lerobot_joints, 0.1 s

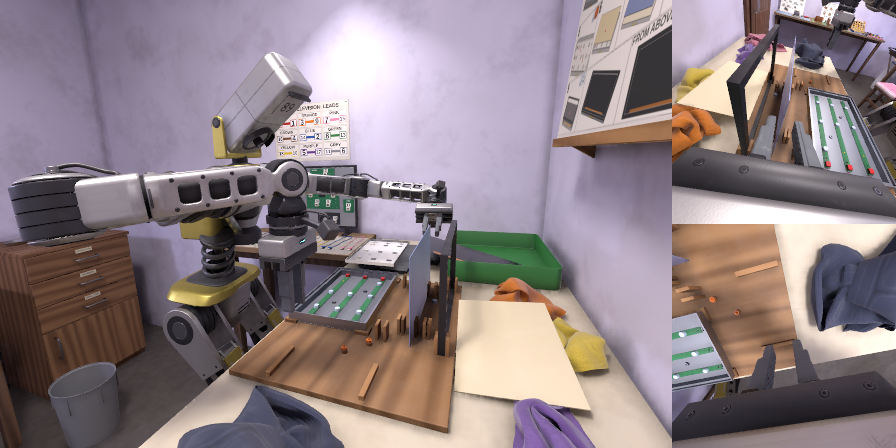R joints 117 82 -110 128 -83 93 -128, 324 -322 164, 0 0 -100, -11 -99 0, 25. L joints 79 42 -82 55 149 -82 -92, 546 175 178, -9 -91 -41, -99 10 -2, 24. Torso joints 357. Base. Camera 550 -805 401, -28 94 -20, 96 28 -4
{"right_j1.pos": 117.3, "right_j2.pos": 81.6, "right_j3.pos": -109.7, "right_j4.pos": 127.7, "right_j5.pos": -82.5, "right_j6.pos": 93.3, "right_j7.pos": -128.1, "right_grip.pos": 23, "left_j1.pos": 79.0, "left_j2.pos": 42.2, "left_j3.pos": -82.4, "left_j4.pos": 55.2, "left_j5.pos": 149.5, "left_j6.pos": -81.5, "left_j7.pos": -92.5, "left_grip.pos": 22, "t1.pos": 356.7, "forward.pos": 0.0, "left.pos": 0.0, "turn_left.pos": 0.0}

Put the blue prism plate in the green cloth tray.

{"right_j1.pos": 117.2, "right_j2.pos": 81.6, "right_j3.pos": -109.7, "right_j4.pos": 127.7, "right_j5.pos": -82.6, "right_j6.pos": 93.3, "right_j7.pos": -128.0, "right_grip.pos": 23, "left_j1.pos": 78.8, "left_j2.pos": 42.2, "left_j3.pos": -82.4, "left_j4.pos": 55.8, "left_j5.pos": 149.3, "left_j6.pos": -80.8, "left_j7.pos": -92.3, "left_grip.pos": 22, "t1.pos": 356.7, "forward.pos": 0.0, "left.pos": 0.0, "turn_left.pos": 0.0}
